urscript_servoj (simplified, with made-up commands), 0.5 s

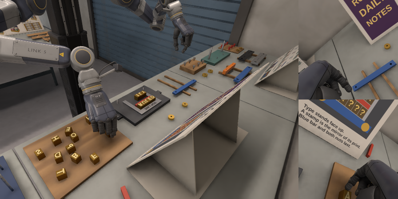R joints 55 76 -111 110 30 -69 87, 478 -208 882, 0 1 -100, 97 -24 0, 14, tips 15 26 124, 16 68 125, 7 44 74, -10 40 66, -21 39 60. L joints 78 61 -70 125 54 -92 31, 414 281 1022, -3 1 -100, -100 2 3, 10, tips 15 -29 124, 15 -65 125, 6 -43 74, -10 -40 66, -21 -39 60. Torso joints 604. Base. Camera 826 -433 1305, -51 63 -59, 75 66 5
right: servoj([0.9598, 1.3182, -1.9403, 1.9159, 0.5289, -1.2030, 1.5108])
right: rq_move(217)
right: set_thumb([0.015, 0.026, 0.124])
right: set_index([0.016, 0.068, 0.125])
right: set_middle([0.007, 0.044, 0.074])
right: set_ring([-0.010, 0.040, 0.066])
right: set_little([-0.021, 0.039, 0.060])
left: servoj([1.3537, 1.0619, -1.2248, 2.1848, 0.9366, -1.6070, 0.5343])
left: rq_move(230)
left: set_thumb([0.015, -0.029, 0.124])
left: set_index([0.015, -0.065, 0.125])
left: set_middle([0.006, -0.043, 0.074])
left: set_ring([-0.010, -0.040, 0.066])
left: set_little([-0.021, -0.039, 0.060])
set_torso([0.604])
set_base([0.000, 0.000, 0.0000])

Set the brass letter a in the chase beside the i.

right: servoj([0.9608, 1.3170, -1.9415, 1.9151, 0.5274, -1.2014, 1.5103])
right: rq_move(255)
right: set_thumb([0.016, 0.036, 0.123])
right: set_index([0.017, 0.056, 0.123])
right: set_middle([0.007, 0.044, 0.072])
right: set_ring([-0.010, 0.040, 0.064])
right: set_little([-0.021, 0.039, 0.058])
left: set_thumb([0.015, -0.028, 0.124])
left: set_index([0.015, -0.064, 0.125])
left: set_middle([0.006, -0.043, 0.075])
left: set_ring([-0.010, -0.041, 0.065])
set_base([0.000, 0.000, 0.0001])
